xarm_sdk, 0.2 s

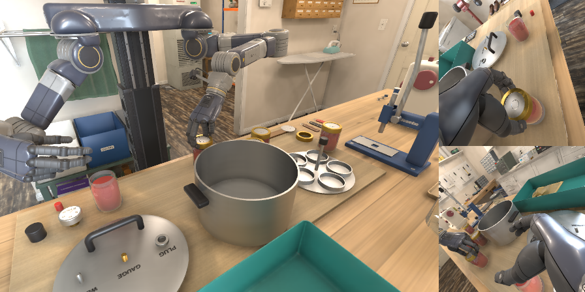R 455 -298 204, -24 91 -34, 97 26 1, 80, tips 15 -1 124, 24 94 126, 6 94 125, -10 40 66, -21 39 59. L 413 26 107, 0 1 -100, -41 91 1, 57, tips 15 -9 124, 23 -82 125, 6 -82 125, -10 -43 56, -22 -42 50. Base. Camera 966 -279 450, -72 48 -50, 55 83 0
right.set_servo_cartesian([454.6, -298.1, 203.8, 178.8, -70.2, 106.2])
right.set_gripper_position(709)
right.move_thumb(15.2, -1.0, 124.5)
right.move_index(24.0, 94.2, 125.5)
right.move_middle(6.2, 94.1, 125.3)
right.move_ring(-9.7, 40.1, 66.1)
right.move_little(-21.1, 39.1, 59.4)
left.set_servo_cartesian([413.1, 26.0, 106.8, 179.6, 0.1, -155.9])
left.set_gripper_position(506)
left.move_thumb(15.5, -9.4, 124.2)
left.move_index(23.3, -81.5, 125.0)
left.move_middle(6.0, -81.7, 124.7)
left.move_ring(-10.1, -43.1, 55.6)
left.move_little(-22.0, -42.1, 50.4)
base.move(0.0, 0.0, 0.0)

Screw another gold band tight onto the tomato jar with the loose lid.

right.set_servo_cartesian([455.0, -297.8, 203.8, 179.0, -70.1, 106.1])
right.move_index(24.0, 94.3, 125.5)
right.move_middle(6.2, 93.9, 125.2)
right.move_ring(-9.8, 40.2, 66.1)
right.move_little(-21.3, 39.5, 59.0)
left.set_servo_cartesian([412.3, 27.7, 101.3, 179.1, -0.5, -174.4])
left.set_gripper_position(374)
left.move_thumb(17.2, -38.2, 119.3)
left.move_index(22.1, -67.5, 123.5)
left.move_middle(6.1, -67.1, 121.5)
left.move_ring(-10.2, -43.4, 55.5)
left.move_little(-21.3, -41.2, 50.9)
base.move(-0.2, 0.0, 0.0)
